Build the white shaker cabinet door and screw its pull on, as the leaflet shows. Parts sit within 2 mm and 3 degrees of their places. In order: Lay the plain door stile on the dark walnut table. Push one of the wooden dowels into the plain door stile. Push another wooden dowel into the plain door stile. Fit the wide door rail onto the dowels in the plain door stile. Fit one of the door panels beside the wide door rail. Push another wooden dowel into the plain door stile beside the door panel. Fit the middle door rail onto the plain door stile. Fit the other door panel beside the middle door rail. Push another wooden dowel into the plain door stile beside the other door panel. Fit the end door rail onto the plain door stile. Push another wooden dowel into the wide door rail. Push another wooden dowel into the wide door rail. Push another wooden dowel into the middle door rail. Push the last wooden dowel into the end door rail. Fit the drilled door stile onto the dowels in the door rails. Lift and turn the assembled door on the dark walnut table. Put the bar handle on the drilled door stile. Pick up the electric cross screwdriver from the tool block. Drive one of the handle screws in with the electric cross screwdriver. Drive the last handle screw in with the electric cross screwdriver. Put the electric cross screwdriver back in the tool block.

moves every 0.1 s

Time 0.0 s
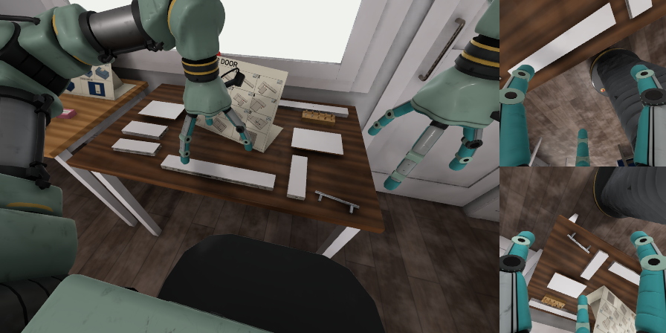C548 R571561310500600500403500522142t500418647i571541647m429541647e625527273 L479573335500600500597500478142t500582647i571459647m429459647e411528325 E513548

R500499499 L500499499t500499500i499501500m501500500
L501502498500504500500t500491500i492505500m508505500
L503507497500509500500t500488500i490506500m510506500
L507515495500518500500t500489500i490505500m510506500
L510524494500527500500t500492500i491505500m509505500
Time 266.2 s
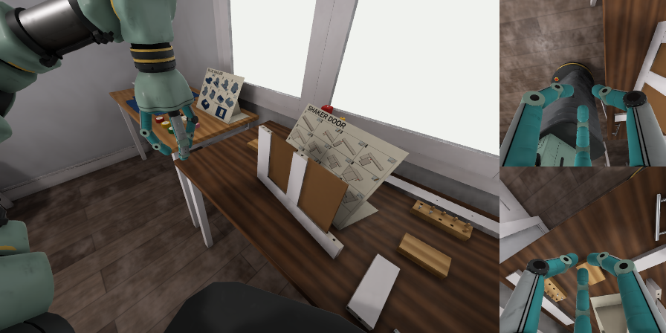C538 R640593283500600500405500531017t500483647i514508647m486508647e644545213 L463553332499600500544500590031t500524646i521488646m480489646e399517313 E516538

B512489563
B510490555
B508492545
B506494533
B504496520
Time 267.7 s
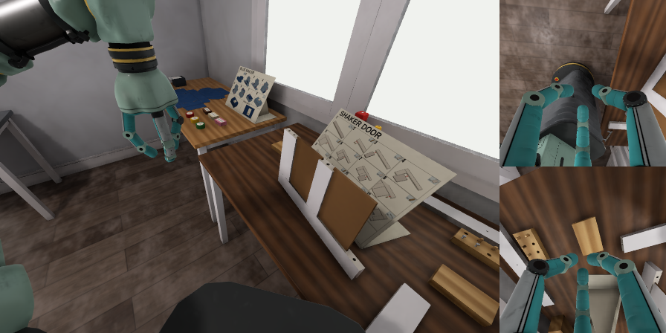C538 R634593297500600500402500522017t500483647i514508647m486508647e645544228 L453553327499600500534500594031t500524646i521488646m480489646e391517303 E511538

E373509
E358510
E358510
E373509
E402507
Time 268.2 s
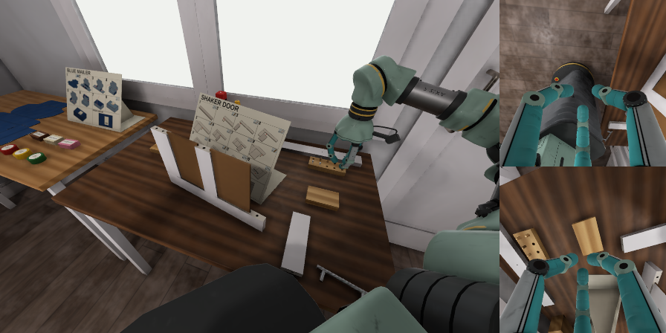C541 R561592366500600500410500456017t500483647i514508647m486508647e613543319 L401551276499600500468500595031t500524646i521488646m480489646e369516218 E472541

E439504
hold
hold
hold
hold
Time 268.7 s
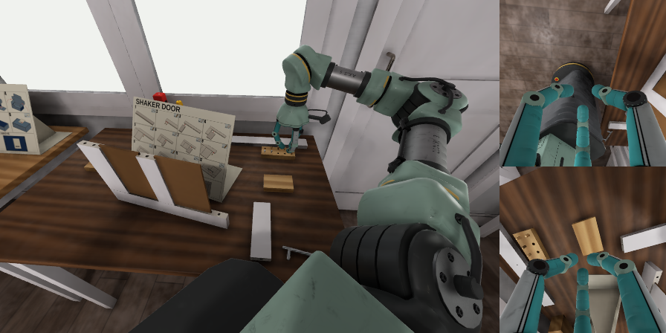C542 R531591376500600500422500438017t500483647i514508647m486508647e591543341 L393551254500600499449500586031t500524646i521488646m480489646e374516191 E460542

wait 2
R504504507
R508512517
R514524533
R518533545
R522540555
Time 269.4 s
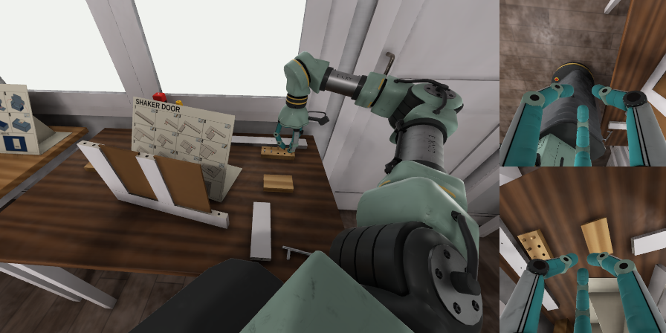C542 R534597384500600500422500438017t500483647i514508647m486508647e590544342 L393551254500600500449500586031t500524646i521488646m480489646e374516191 E460542

R524543560
R525544562
R524542559501499500500
R521536550
R516527538
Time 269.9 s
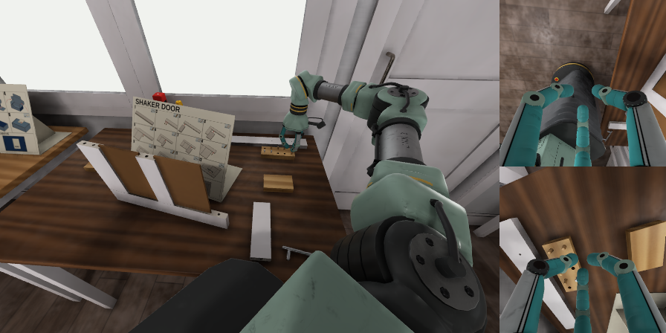C542 R543614407500600499422499437017t500483647i514508647m486508647e580548348 L393551254499600499449500586031t500524646i521488646m480489646e374516191 E460542

R510516523
hold
R502501503
hold
hold
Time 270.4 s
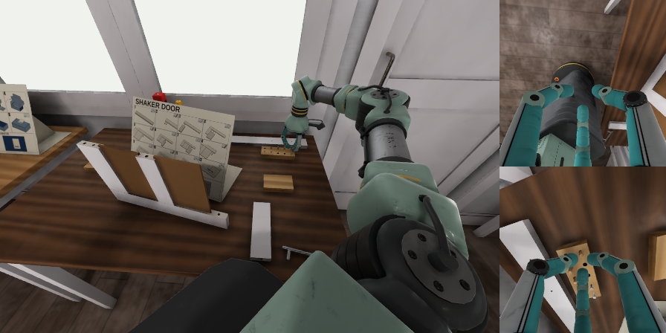C542 R546619413500600500422500437017t500483647i514508647m486508647e576550350 L393551254500600499449500586031t500524646i521488646m480489646e374516191 E460542

hold
hold
hold
R499498499
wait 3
R500503499
R501508499
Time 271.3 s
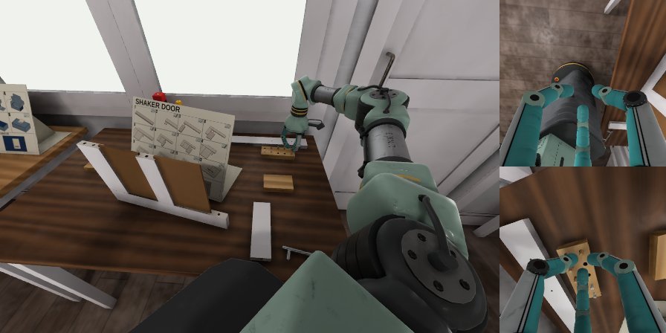C542 R545619414500600500422500437017t500483647i514508647m486508647e575550350 L393551254500600499449500586031t500524646i521488646m480489646e374516191 E460542

R501513499
R501516499500499500500
R501514499
R501512499
hold
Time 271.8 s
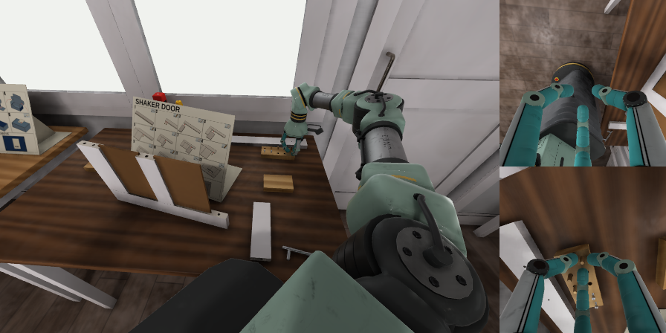C542 R546625414500600500423500436017t500483647i514508647m486508647e575552351 L393551254500600499449500586031t500524646i521488646m480489646e374516191 E460542

R500503498
hold
hold
hold
Rt500504500i496498500m504498500
Rt500505500i495497500m505497500
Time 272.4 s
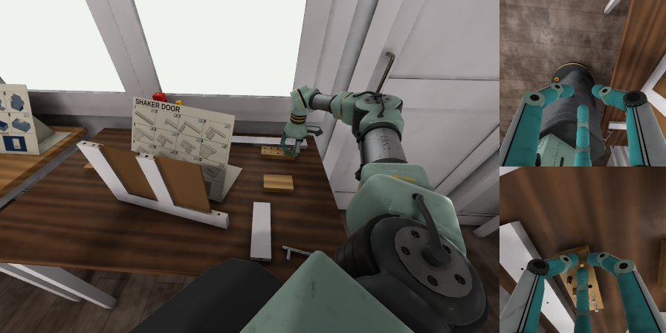C542 R546626414500600500423500436016t500484647i514508647m486508647e575553351 L393551254500600499449500586031t500524646i521488646m480489646e374516191 E460542

Rt500505500
Rt500505500i495497500m505497500
Rt500505500i495497500m505497500
Rt500501499i498499499m501499499
Rt500504497i494497496m505497496
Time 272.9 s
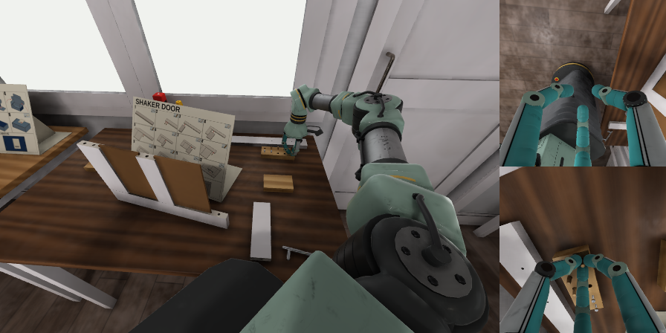C542 R546626414500600500423500436005t500489648i509505648m491505648e575553351 L393551254500600499449500586031t500524646i521488646m480489646e374516191 E460542

Rt500507496i490495494m510495494
Ri491495495m509495495
hold
hold
hold
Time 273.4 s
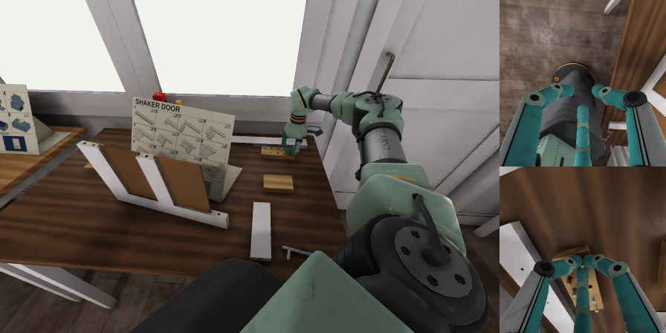C542 R546626414500600500423500436003t500490646i508504647m491505647e574553351 L393551254500600499449500586031t500524646i521488646m480489646e374516191 E460542

hold
hold
hold
hold
hold
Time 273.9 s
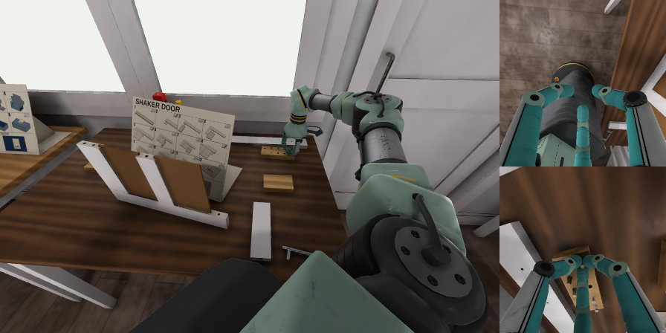C542 R546626414500600500423500436003t500490646i508504647m491505647e575553351 L393551254500600499449500586031t500524646i521488646m480489646e374516191 E460542

hold
hold
hold
hold
hold
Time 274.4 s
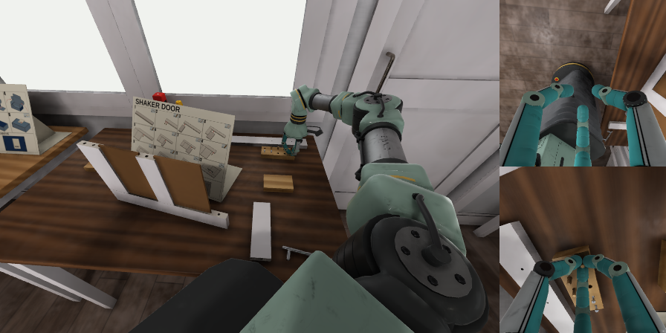C542 R546626414500600500423500436003t500490646i508505647m491505647e575553351 L393551254500600499449500586031t500524646i521488646m480489646e374516191 E460542

hold
hold
hold
hold
hold
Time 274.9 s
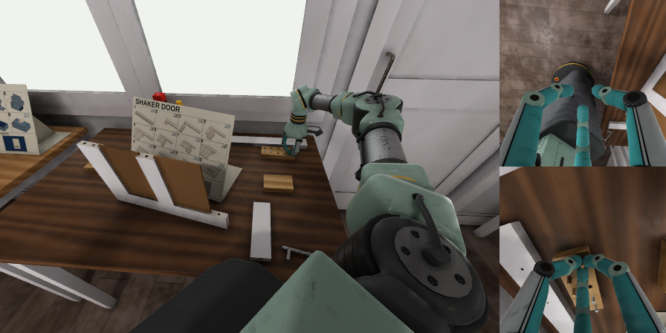C542 R546626414500600500423500436003t500490646i508504647m491505647e575553351 L393551254500600499449500586031t500524646i521488646m480489646e374516191 E460542

hold
hold
R500497499
R500493499
R500487499
